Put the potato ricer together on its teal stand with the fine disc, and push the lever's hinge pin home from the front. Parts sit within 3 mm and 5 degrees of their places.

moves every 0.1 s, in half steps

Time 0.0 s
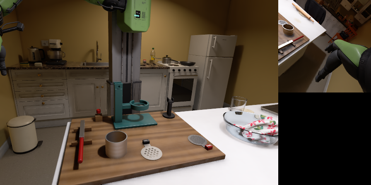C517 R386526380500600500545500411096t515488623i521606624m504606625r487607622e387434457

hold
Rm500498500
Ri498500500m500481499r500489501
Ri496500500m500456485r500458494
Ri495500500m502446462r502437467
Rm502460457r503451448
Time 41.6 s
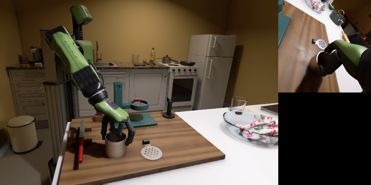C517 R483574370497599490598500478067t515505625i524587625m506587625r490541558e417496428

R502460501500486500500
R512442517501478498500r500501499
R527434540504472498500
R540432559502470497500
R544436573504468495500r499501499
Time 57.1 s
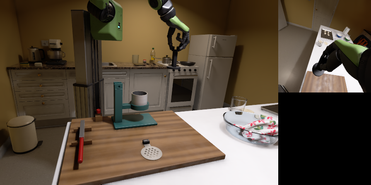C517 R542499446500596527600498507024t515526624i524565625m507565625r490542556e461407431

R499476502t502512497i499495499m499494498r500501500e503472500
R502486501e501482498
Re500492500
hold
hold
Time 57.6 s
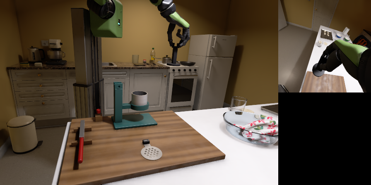C517 R542495446499596527600499507024t516527624i524565625m506565625r490543556e462404431

hold
hold
B500500493
R500498500 B500500478
B500500460
R497498498 B500500445
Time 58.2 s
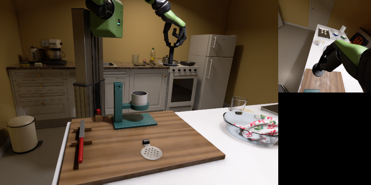C517 R536495440501596527600499501024t516527624i524565625m506565625r490543556e455404430

R495498496500502500500 B500500435
B500500431
B500500434
R502500504 B500500441
B500500454
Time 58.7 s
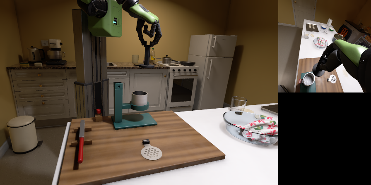C517 R508495419507596526597499477024t516527624i524565625m506565625r490543556e427403428

Rt500512497i499494498m500495498 B500500471
B500500488
R505498504
hold
hold
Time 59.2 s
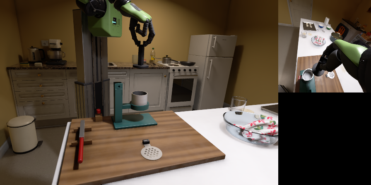C517 R502495416509596525596499472024t515527624i523565625m506565625r490543556e421403429

hold
hold
R496512499498506496500
R491528498496512489500
R484540498495518483500
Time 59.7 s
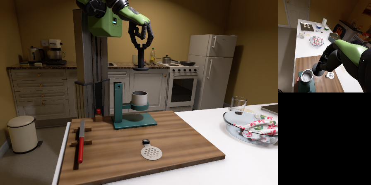C517 R501499415515596523594494467024t515527624i523565625m506565625r490543556e418406427

R476544499493522479500
R470546502492524478500
R467544510492526478500
R468540515490528477500
R469534519490530477500
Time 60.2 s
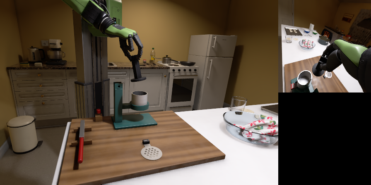C517 R494510417538592510580472447024t515527624i523565625m506565625r490543556e397429423

R473526522491530480500
R474522523492532481500
R479518524492534484500
R486514524496534486500
R491510524497534490500
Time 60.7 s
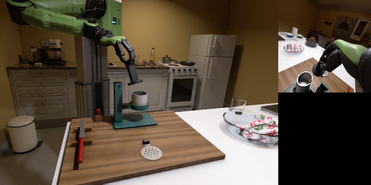C517 R489514422552585491557458429024t515527624i523565625m506565625r490543556e377470436

R497510523499536494500
R504512521504536498500
R512512520510534503500
R522516520517532508500
R532518518524526511500
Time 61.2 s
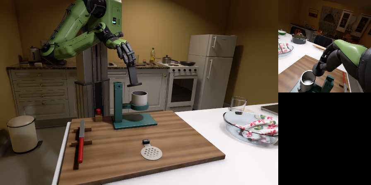C517 R490517426547587482535464414024t515527624i523565625m506565625r490543556e390513462

R537520514529520515500
R538520510529516518500
R538516504529512518500
R531510499525510517500
R524506496519508515500
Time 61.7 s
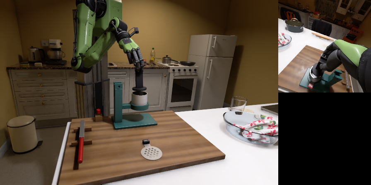C517 R499522429532595499525491404024t515527624i523565625m506565625r490543556e423526471

R514502496514506511500
R507500498509504507500
hold
hold
R500506500497498500500
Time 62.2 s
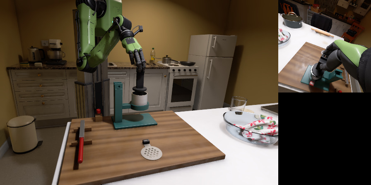C517 R501522428526596505523499403024t515527624i523565625m506565625r490543556e430525469

R501512498
R501514498499496502500
R501512498
R501510498
R500508500
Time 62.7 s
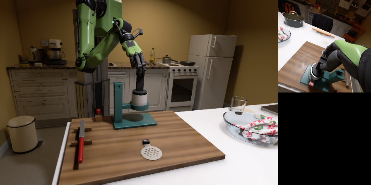C517 R501526428525597505525499403024t515527624i523565625m506565625r490543556e429526470

R500508500500498500500
R500508500
R500506500
R502504501
hold
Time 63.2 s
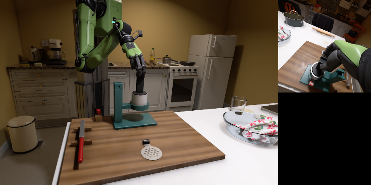C517 R501528428525597505526499403024t515527624i523565625m506565625r490543556e428526471

hold
R499500502
hold
R500500500
R500506500
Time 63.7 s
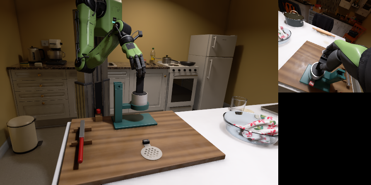C517 R501528428525597505526499403024t515527624i523565625m506565625r490543556e427526471

R500516500500498500500
R500526500
R502530501500496500500
R500532503500496500500
R500534503500496500500
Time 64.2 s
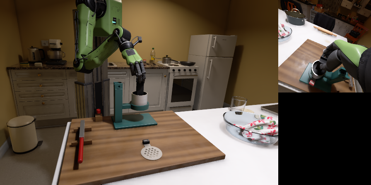C517 R501535428525597506529499404024t515527624i523565625m506565625r490543556e424527474

R500534500
R500530500500498500500
R500522500500498500500
R502514501
hold
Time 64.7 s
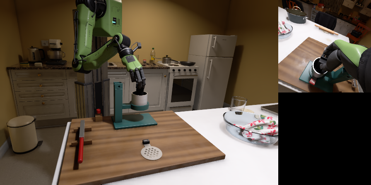C517 R502541428525597507530499405024t515527624i523565625m506565625r490543556e421528477

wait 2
Rt500506499i500497500m500497500
Rt499500500i500499500m500499500
Rt500498500i500501500m500501500
R500502500t500498500i500503500m500503500
Rt500497500i500504500m500504500
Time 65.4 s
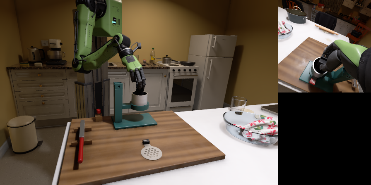C517 R502541428525597507530499405029t515524624i524568625m506567625r490543556e421528477

Rt500495500i500506500m500507500r500499502
Rt500496500i500505500r500498506
Rt500498500r500497507
Rr500498506
Ri500501500r500499504
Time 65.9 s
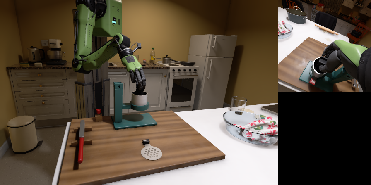C517 R501542428525597507530499405039t515520624i524573625m506574625r490540564e421528477

hold
hold
R500476500r500500501
R498456499499502502500
R494454485502512504500
R487468472508522503500t500503500i500496500m500497500
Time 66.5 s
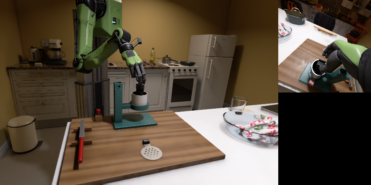C517 R501536428524597506529498404039t515520624i524574625m506574625r490540566e424527473

R481482460509530502500i500498500m500498500
R475492455509534502500i500497500m500497500
R470502454509536505500t500503500
R469504455509538505500t501508499i500496499m500496499r500501498
R466508456508538503500t500500501i500499500m501500500r500501500
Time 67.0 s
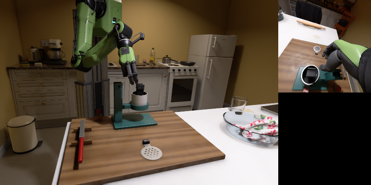C517 R495533416523597507497508400029t515525624i524569625m506569625r490540565e425523463

R465510457506536505500t500498500i500501500m500501500r500500501
R461514459506536505500
R458518459506538505500
R455522460505538507500
R454524461505536507500
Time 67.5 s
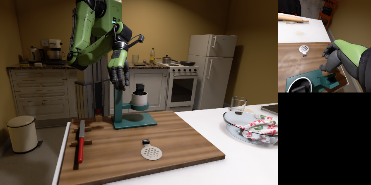C517 R485538405521598505463513408032t515523624i524570625m506570625r490540566e423519456

R452528464504536508500
R448530466504538508500
R445536469505538509500
R443538473504536511500
R439542474504534511500
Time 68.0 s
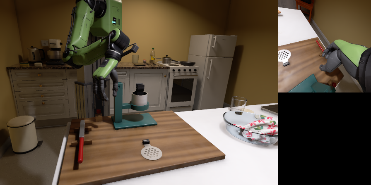C517 R473545397516599503437513424032t515523624i524570625m506570625r490540566e420516452

R436546478503536512500
R434548481503536512500
R432550482503536512500
R433550485500536513500
R432546487500534513500
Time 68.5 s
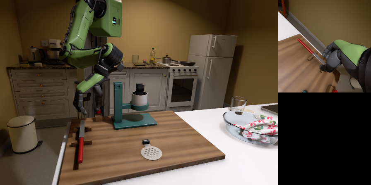C517 R456558392506600503415506448032t515523624i524570625m506570625r490540566e417515451

R437538489500532513500
R446532491500528510500
R458524495498524509500
R470516496498518506500
R481508498499510504500
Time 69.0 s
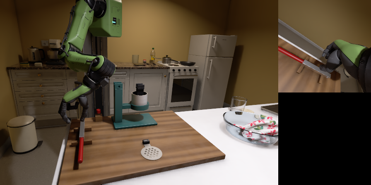C517 R442567389497600502404498472032t515523624i524570625m506570625r490540566e417514449

hold
hold
hold
B500500504
B500500513
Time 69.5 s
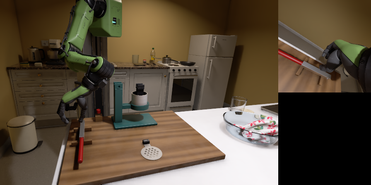C517 R441568389496600502403497474032t515523624i524570625m506570625r490540566e417514449

B500500520
B500500518
hold
hold
hold
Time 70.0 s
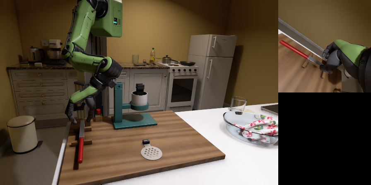C517 R447568389496600501405496470032t515523624i524570625m506570625r490540566e421514449

hold
hold
hold
R502504501
R500510503
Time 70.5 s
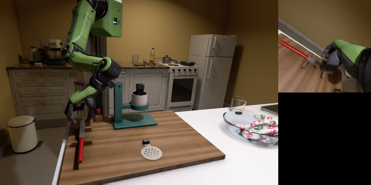C517 R447568389496600501405497470032t515523624i524570625m506570625r490540566e421514449

R500520503501500498500
R500526503
R502526501500502497500
R502526501500502497500t500503500i500497500m500496500
R502524501i500499500m500498500r500500499
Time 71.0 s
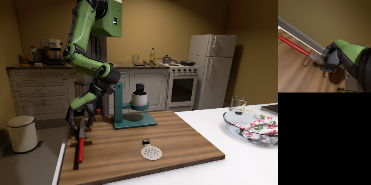C517 R447575390498600502404499471029t515525624i524569625m506568625r490540566e422515450

R500522500501500498500t501510498i500496499m500496498r500500498
R500518500501500498500t500500501i500499500m500499500r500500499
R500514500t500506499i500496499m500496499r500500499
Rt499498501i500499501m500499501r500500501
Rt500504499i500499500m500499500
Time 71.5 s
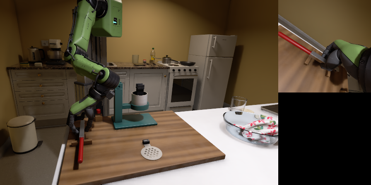C517 R447578390499600503404500471021t515530624i524566625m506565625r490540565e424515450

R502500501t501510497i499496499m500496499r500500498
Rt500498500i500500501m500501500r500500501
Rt499494502i500501501m500502501r500500501
R500500500t499492502
Rt500502501i500494500m500496501
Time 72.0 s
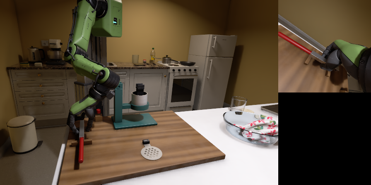C517 R447578390499600503404500471023t515527625i523565626m506566625r490540566e424515450

Rt500506500
Ri500494500m500495500
Rt500506500i500500499m500494500
Rt500500499m500494499
Rt501505499i500495499m500498499
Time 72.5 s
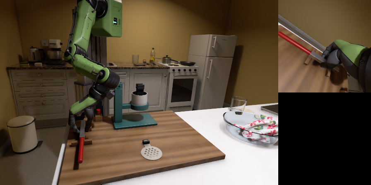C517 R447578390499600503404500471014t515531625i524561625m506559626r490540566e424515450

Rt501514495i499491498m500495496r500500498
Rt502522492i498489497m500492495r500500497
Rt502523491i498489496m499491495r500500497
Rt503522492m499490496r500500497
Ri498488496r500500497
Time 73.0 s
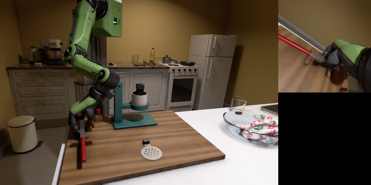C517 R447578390499600503404500471011t514534624i524559625m506560625r490540562e424515450

Rr500500497
Rr500500497
R500486500
R500462500499500504500t504521492m499490495r500501497
R504448501499492504500
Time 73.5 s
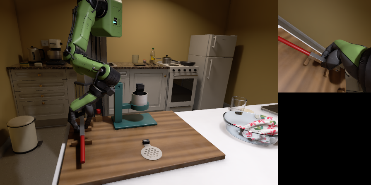C517 R447575390498600503404499471011t514534624i524559626m506560625r490541558e423515450

R513450503500480500500
R518458506500468497500r500501499
R521468506500462497500
R522474507500460497500
R524476509500460497500
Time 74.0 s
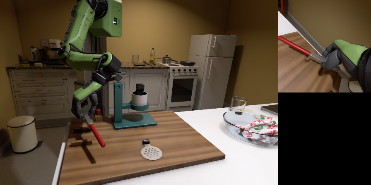C517 R452564391499600502418500443011t515534624i524559626m506559625r490542556e416515451

R525474510500460497500
R527472511498460499500
R528468512498460499500
R530464514497460500500
R530462514497460500500
